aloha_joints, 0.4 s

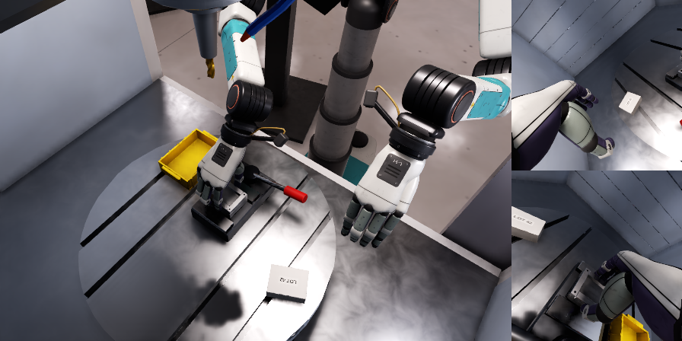R joints 43 7 -58 66 10 -63 53, 607 12 76, 0 0 -100, 100 0 0, 54, tips 16 12 123, 21 81 123, 4 81 123, -13 81 119, -28 77 107. L joints 26 32 -12 101 27 -83 18, 565 286 231, 0 0 -100, -100 -3 0, 72, tips 15 -5 122, 21 -91 122, 4 -92 123, -12 -92 120, -28 -93 103. Torso joints 609. Camera 927 333 788, -47 -35 -81, -61 79 1
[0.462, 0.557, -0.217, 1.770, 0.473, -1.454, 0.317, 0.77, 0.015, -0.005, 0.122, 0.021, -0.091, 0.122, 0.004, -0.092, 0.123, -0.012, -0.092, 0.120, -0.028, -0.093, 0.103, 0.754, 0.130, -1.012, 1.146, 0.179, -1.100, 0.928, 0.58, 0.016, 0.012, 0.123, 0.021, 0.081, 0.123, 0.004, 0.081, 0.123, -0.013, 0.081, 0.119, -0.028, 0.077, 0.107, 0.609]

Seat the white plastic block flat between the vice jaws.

[0.538, 0.372, -0.320, 1.477, 0.185, -1.316, 0.508, 0.78, 0.015, -0.004, 0.122, 0.021, -0.092, 0.122, 0.004, -0.092, 0.123, -0.012, -0.092, 0.120, -0.027, -0.092, 0.103, 0.712, 0.345, -0.988, 1.446, 0.258, -1.199, 0.912, 0.43, 0.015, 0.034, 0.118, 0.021, 0.067, 0.122, 0.004, 0.072, 0.121, -0.012, 0.077, 0.119, -0.028, 0.077, 0.108, 0.609]
